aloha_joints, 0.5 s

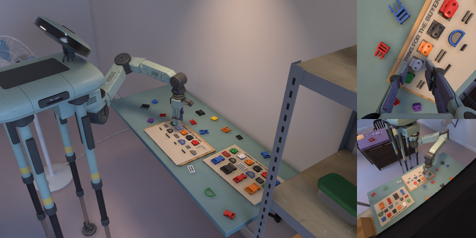R joints -33 110 85 113 70 86 -9, 623 -197 68, 1 -2 -100, -95 -32 0, 42. Torso joints 558. Base. Camera -369 -1257 1042, 57 61 -55, 73 -68 0
[-0.584, 1.915, 1.478, 1.976, 1.222, 1.499, -0.158, 0.35, 0.558, 0.000, 0.000, 0.000]

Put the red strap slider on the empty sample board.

[-0.910, 1.919, 1.486, 2.035, 1.222, 1.485, -0.304, 0.35, 0.558, 0.000, 0.000, 0.000]
